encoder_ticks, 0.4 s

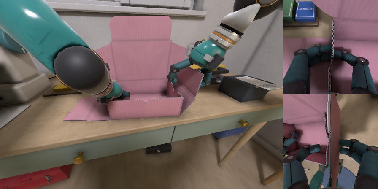R joints 85 71 -74 116 -103 53 -26, 495 -137 842, 25 35 -90, 11 -93 -34, 43, tips 0 -33 130, 12 27 129, -12 28 130. L joints 111 40 -123 118 -154 70 46, 517 109 775, 70 3 -71, 6 -100 2, 0, tips 0 9 128, 12 -6 130, -12 -6 131. Torso joints 431. Base. Head 0 31. Camera 192 0 989, 85 0 -52, 0 -100 0
3019,2852,1201,3366,876,2647,1755,43,0,-33,130,12,27,129,-12,28,130,3316,2505,648,3385,294,2845,2572,0,0,9,128,12,-6,130,-12,-6,131,431,0,0,2048,2049,2405

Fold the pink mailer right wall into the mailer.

3022,2826,1243,3362,913,2607,1763,45,0,-33,130,12,31,130,-12,29,130,3301,2491,641,3371,273,2862,2582,1,0,-5,119,12,8,122,-12,8,122,431,0,0,2048,2049,2405
